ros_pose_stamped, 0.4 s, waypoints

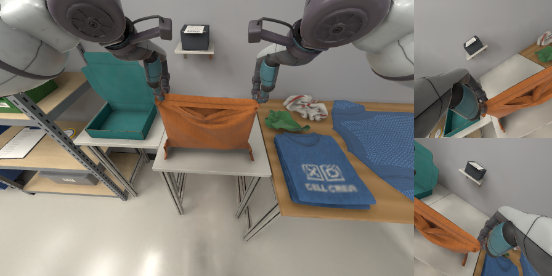R 587 -149 339, 1 0 -100, 100 -4 1, 0, tips 20 58 149, 31 67 154, 5 64 152. L 606 133 340, 1 0 -100, -100 4 -1, 0, tips 22 -53 151, 31 -69 154, 6 -66 153. Base. Head 0 48. Camera 217 0 584, 67 0 -74, 0 -100 0
right_pose: {position: {x: 0.5868, y: -0.1489, z: 0.3393}, orientation: {x: 0.722, y: 0.691, z: 0.002, w: 0.002}}
right_gripper: {position: 0.0000}
right_thumb: {thumb_x: 0.0197, thumb_y: 0.0583, thumb_z: 0.1491}
right_index: {index_x: 0.0310, index_y: 0.0674, index_z: 0.1539}
right_middle: {middle_x: 0.0055, middle_y: 0.0640, middle_z: 0.1517}
left_pose: {position: {x: 0.6062, y: 0.1327, z: 0.3395}, orientation: {x: -0.694, y: 0.720, z: -0.002, w: 0.002}}
left_gripper: {position: 0.0000}
left_thumb: {thumb_x: 0.0217, thumb_y: -0.0528, thumb_z: 0.1510}
left_index: {index_x: 0.0308, index_y: -0.0687, index_z: 0.1543}
left_middle: {middle_x: 0.0064, middle_y: -0.0663, middle_z: 0.1530}
base: {forward: 0.0000, left: 0.0000, turn_left: 0.000}
head: {pan: 0.000, tilt: 0.839}

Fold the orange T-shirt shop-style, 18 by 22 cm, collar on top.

right_pose: {position: {x: 0.5744, y: -0.1457, z: 0.4040}, orientation: {x: 0.722, y: 0.691, z: 0.001, w: 0.002}}
right_thumb: {thumb_x: 0.0242, thumb_y: 0.0740, thumb_z: 0.1420}
right_index: {index_x: 0.0296, index_y: 0.0520, index_z: 0.1472}
right_middle: {middle_x: 0.0061, middle_y: 0.0607, middle_z: 0.1502}
left_pose: {position: {x: 0.5935, y: 0.1351, z: 0.4049}, orientation: {x: -0.694, y: 0.720, z: 0.000, w: 0.002}}
left_thumb: {thumb_x: 0.0246, thumb_y: -0.0732, thumb_z: 0.1423}
left_index: {index_x: 0.0291, index_y: -0.0516, index_z: 0.1470}
left_middle: {middle_x: 0.0061, middle_y: -0.0610, middle_z: 0.1505}
base: {forward: 0.0000, left: 0.0002, turn_left: 0.000}
